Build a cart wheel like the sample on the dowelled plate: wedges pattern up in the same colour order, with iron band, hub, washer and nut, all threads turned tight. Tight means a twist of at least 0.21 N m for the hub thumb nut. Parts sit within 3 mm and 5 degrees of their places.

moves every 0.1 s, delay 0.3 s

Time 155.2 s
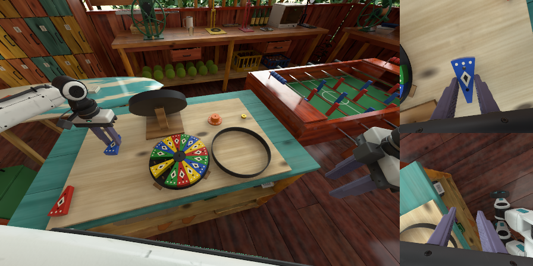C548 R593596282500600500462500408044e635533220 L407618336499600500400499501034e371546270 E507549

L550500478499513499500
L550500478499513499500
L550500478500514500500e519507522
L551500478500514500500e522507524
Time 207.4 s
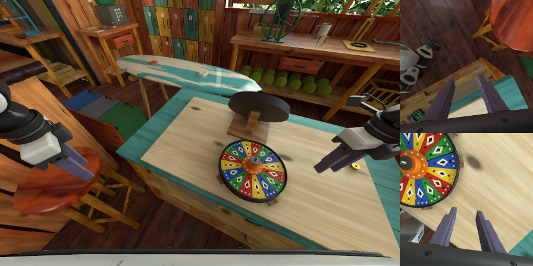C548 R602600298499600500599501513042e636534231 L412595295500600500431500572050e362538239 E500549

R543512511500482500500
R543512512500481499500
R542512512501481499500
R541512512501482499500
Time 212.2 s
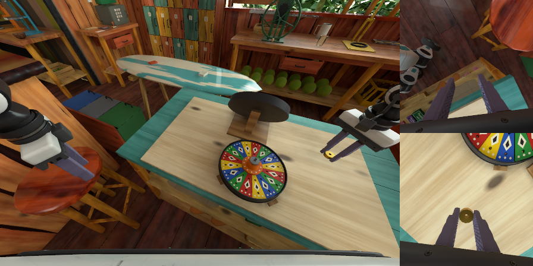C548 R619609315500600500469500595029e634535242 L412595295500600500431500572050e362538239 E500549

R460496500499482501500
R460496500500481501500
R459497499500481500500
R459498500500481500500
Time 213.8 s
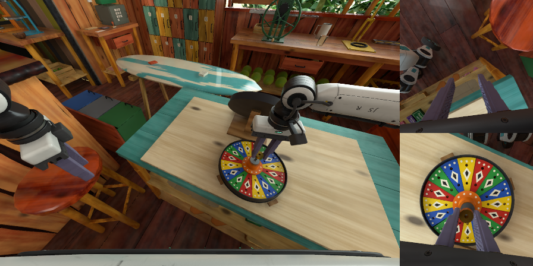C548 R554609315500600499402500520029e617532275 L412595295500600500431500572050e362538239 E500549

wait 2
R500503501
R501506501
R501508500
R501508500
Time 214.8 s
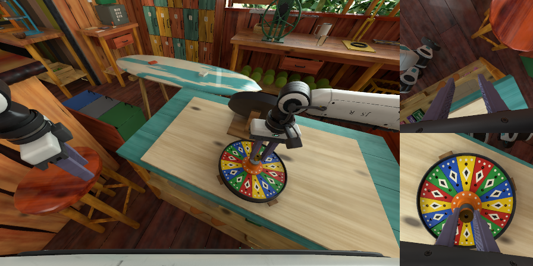C548 R554612315500600500402500520029e617534275 L412595295500600500431500572050e362538239 E500549

hold
R500502501500522500500e501498500
R500502501500544500500
R500502501500552500500
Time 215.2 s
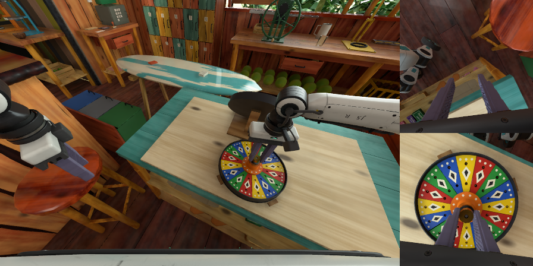C548 R554615315500600500402500520029e616535276 L412595295500600500431500572050e362538239 E500549

R500501501500553500500
R500501501500553500500e499500501
R500501501500553500500
R500501501500554500500
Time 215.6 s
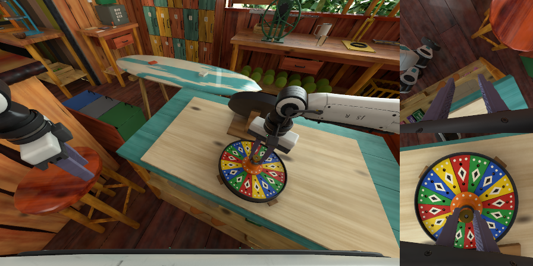C548 R554615315500600500431500572029e616535276 L412595295500600500431500572050e362538239 E500549

R500501501500554500500
R500501501500553500500
R500501501500553500500e499499501
R500501501500554500500
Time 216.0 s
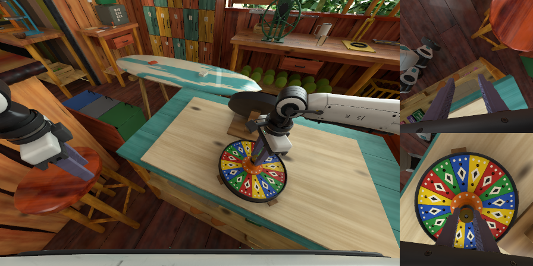C548 R554615315500600500504500600029e616536276 L412595295500600500431500572050e362538239 E500549

R500501501500554500500
R500501501500553500500
R500501501500553500500
R500501501500554500500e499499501
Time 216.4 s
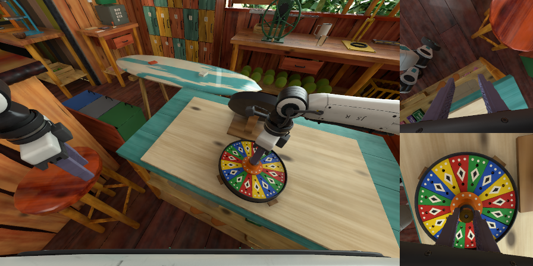C548 R554615315500600500574500567029e617536275 L412595295500600500431500572050e362538239 E500549

R500501501500554500500
R500501501500553500500
R500501501500553500500
R500501501500553500500
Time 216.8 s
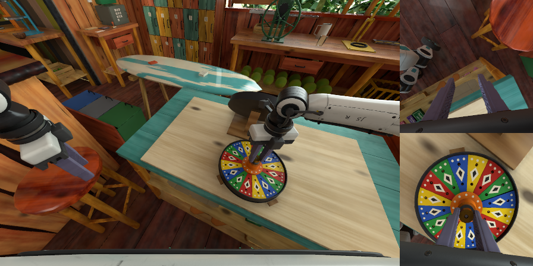C548 R554615315500600500600500493029e617537275 L412595295500600500431500572050e362538239 E500549

R500501501500553500500e499500501
R500501501500554500500
R500501501500554500500
R500501501500553500500
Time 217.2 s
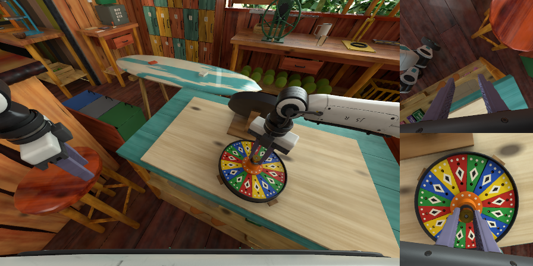C548 R554615315500600500565500424029e617538275 L412595295500600500431500572050e362538239 E500549

R500501501500549500500
R500501501500531500500
R500501501500512500500e499497501
hold
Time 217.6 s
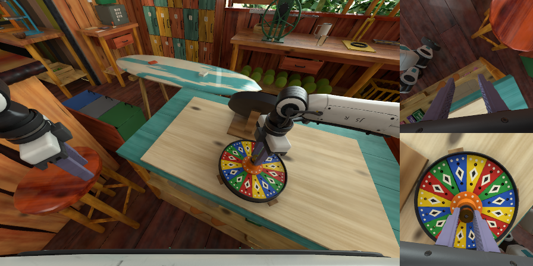C548 R554615315500600500492500400029e617538275 L412595295500600500431500572050e362538239 E500549

hold
R500501501500500500510
R500501501500500500509
hold
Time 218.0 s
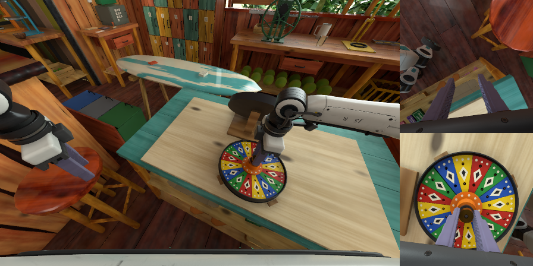C548 R554615315500600500473500404029e617538275 L412596295500600500431500572050e362538239 E500549

hold
hold
hold
hold
R500501499
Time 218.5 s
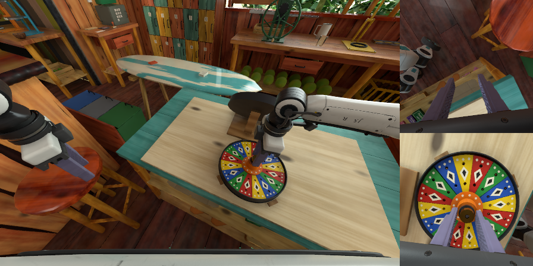C548 R554616315500600500473500404038e617538275 L412596295500600500431500572050e362538239 E500549

R500503499500496500500
R500502500500477500500
R500501500500456500500
R500500500500447500500
R500500500500445500500
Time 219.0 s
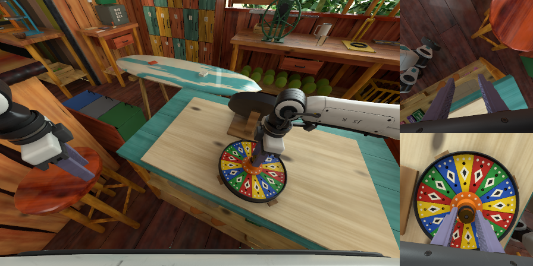C548 R554616315500600500480500402038e617538275 L412596295500600500431500572050e362538239 E500549

R500500500500445500500e501495500
R500500500500445500500
R500499500500445500500
R500499500500445500500
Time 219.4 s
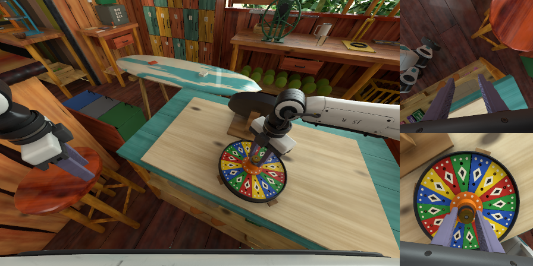C548 R554616315500600500556500417038e617539275 L412596295500600500431500572050e362538239 E500549

R500500500500445500500
R500501500500445500500
R500501500500445500500e499496501
R500500500500445500500
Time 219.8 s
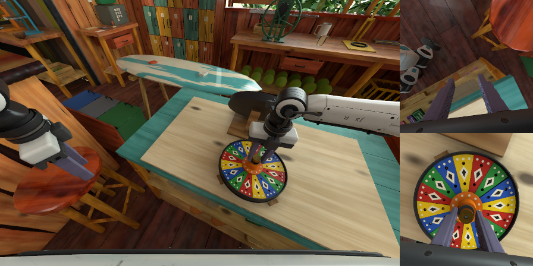C548 R554615315500600500599500486038e617537275 L412595295500600500431500572050e362538239 E500549

R500499501500445500500
R500500500500445500500
R500500500500445500500
R500500500500444500500e499497501
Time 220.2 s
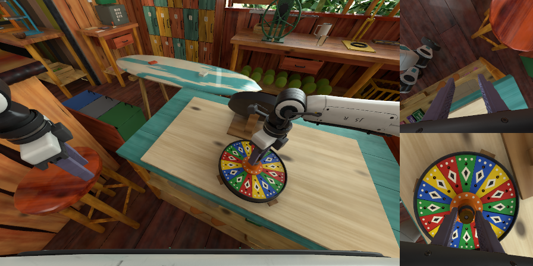C548 R554616315500600500577500564038e616536276 L412595295500600500431500572050e362538239 E500549

R500500500499444500500
R500500500500445500500
R500500500500445500500
R500500500500445500500e501496500
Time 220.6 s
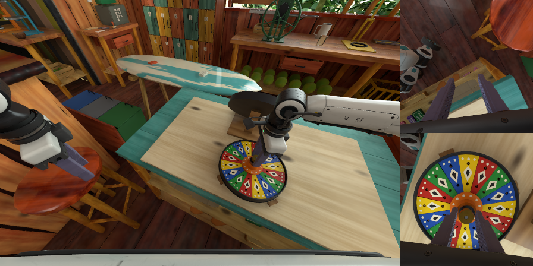C548 R554616315500600500504500600038e616536276 L412595295500600500431500572050e362538239 E500549

R500500500500445500500
R500500500500445500500
R500500500500445500500
R500500500500445500500
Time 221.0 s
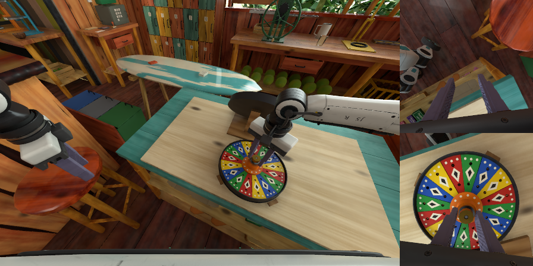C548 R554616315500600500429500570038e616535276 L412595295500600500431500572050e362538239 E500549

R500500500500445500500
R500500500500449500500e500497501
R500500500500468500500
R500500500
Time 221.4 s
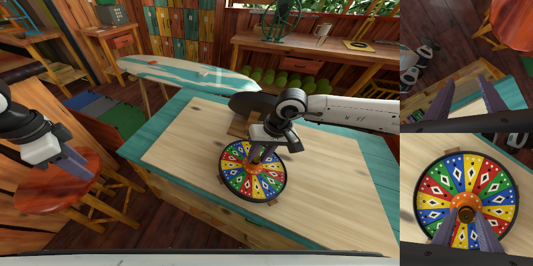C548 R554616315500600500400500494038e616535275 L412595295500600500431500572050e362538239 E500549

hold
R500500500500500499462
hold
R500500500500500500500
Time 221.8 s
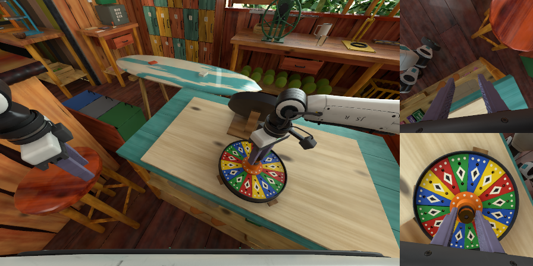C548 R554616315499600500410499457038e616535276 L412596295500600500431500572050e362538239 E500549

hold
R500500500500504500500
R500500500500523500500
R500500500500544500500
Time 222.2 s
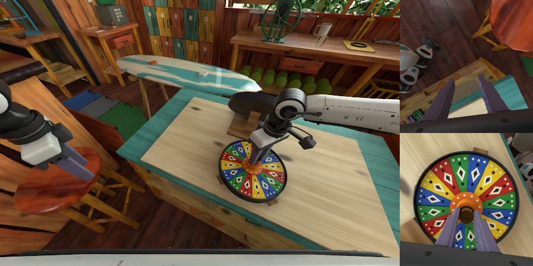C548 R554616315500600500410500457029e616535276 L412596295500600500431500572050e362538239 E500549

R500500500500553500500e501500500
R500500500500555500500
R500500500500555500500
R500500500500555500500
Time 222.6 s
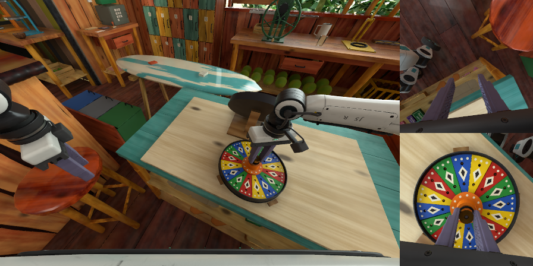C548 R554616315500600500400500500029e616535276 L412595295500600500431500572050e362538239 E500549

R500500500500555500500e499499501
R500500500500556500500
R500500500500556500500
R500500500500555500500
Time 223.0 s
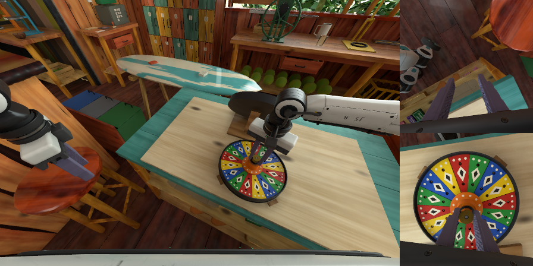C548 R554616315500600500432500574029e616536276 L412595295500600500431500572050e362538239 E500549

R500500500500555500500
R500500500500555500500e500500500
R500499500500555500500
R500499501500555500500
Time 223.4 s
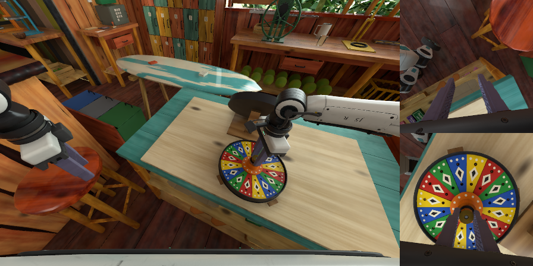C548 R554616315500600500510500600029e616536275 L412595295500600500431500572050e362538239 E500549

R500499501500555500500
R500499501500556500500e499499501
R500499501500556500500
R500499501500555500500
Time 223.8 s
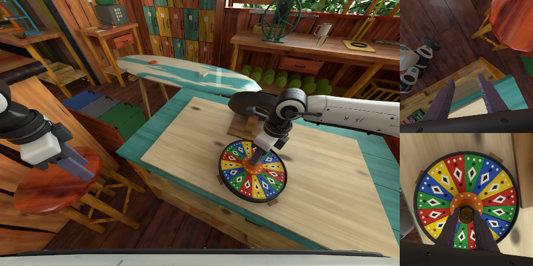C548 R554616315500600500580500560029e617537275 L412595295500600500431500572050e362538239 E500549

R500499501500555500500
R500499501500555500500e499499501
R500499501500555500500
R500499501500555500500
